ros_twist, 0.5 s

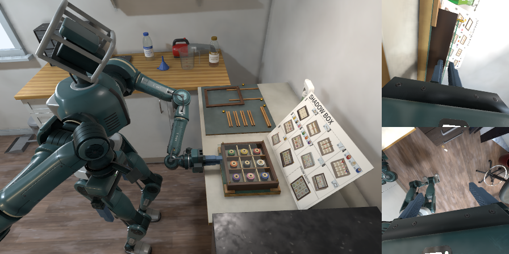R 300 -379 309, 0 1 -100, 0 -100 -1, 110. L 547 -19 65, 98 20 -1, 1 0 100, 14. Base. Camera 570 -660 834, -16 73 -67, 98 17 -5

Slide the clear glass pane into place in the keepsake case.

right_twist: {linear: {x: 0.000, y: 0.000, z: 0.000}, angular: {x: 0.00, y: 0.00, z: 0.00}}
right_gripper: {position: 0.110}
left_twist: {linear: {x: -0.028, y: -0.005, z: 0.000}, angular: {x: 0.00, y: 0.00, z: 0.00}}
left_gripper: {position: 0.014}
cmd_vel: {linear: {x: 0.000, y: 0.000}, angular: {z: 0.000}}
